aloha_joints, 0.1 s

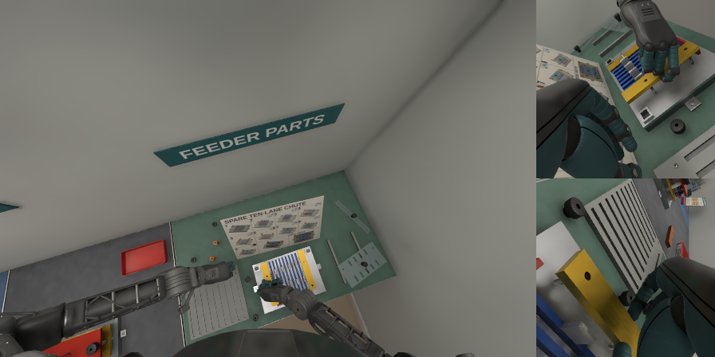R joints -31 24 -47 93 38 -18 -103, 91 -1 55, 46 15 -87, -31 95 -1, 15, tips 17 26 107, 18 66 108, 6 45 63, -10 44 56. L joints -5 66 -71 117 26 -17 -14, 131 179 137, 0 0 -100, -21 98 0, 13, tips 15 -33 124, 21 -61 125, 4 -60 125, -13 -61 122. Torso joints 734. Base. Head 0 69. Camera 216 0 992, 36 0 -93, 0 -100 0
[-0.082, 1.148, -1.241, 2.047, 0.462, -0.289, -0.252, 0.13, 0.015, -0.033, 0.124, 0.021, -0.061, 0.125, 0.004, -0.060, 0.125, -0.013, -0.061, 0.122, -0.547, 0.410, -0.821, 1.628, 0.656, -0.310, -1.791, 0.16, 0.017, 0.026, 0.107, 0.018, 0.066, 0.108, 0.006, 0.045, 0.063, -0.010, 0.044, 0.056, 0.734, 0.000, 0.000, 0.000, 0.000, 1.201]

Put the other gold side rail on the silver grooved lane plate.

[-0.082, 1.148, -1.241, 2.047, 0.462, -0.289, -0.252, 0.13, 0.015, -0.033, 0.124, 0.021, -0.060, 0.124, 0.004, -0.061, 0.125, -0.013, -0.061, 0.122, -0.542, 0.416, -0.831, 1.620, 0.674, -0.290, -1.794, 0.00, 0.017, 0.033, 0.104, 0.019, 0.057, 0.104, 0.006, 0.044, 0.063, -0.010, 0.044, 0.056, 0.734, 0.000, 0.000, 0.000, 0.002, 1.198]
